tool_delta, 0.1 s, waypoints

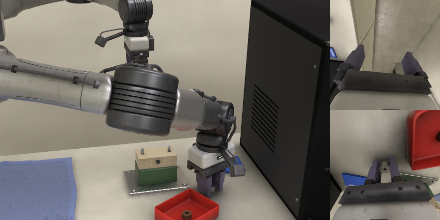R 107 632 975, 0 100 0, -80 1 -60, 24. L -75 489 1341, 0 100 0, -23 0 97, 94. Camera 650, 0 42 91, 100 -1 0

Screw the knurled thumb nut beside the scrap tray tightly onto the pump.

R500500470499500500492 L500500500500500500500
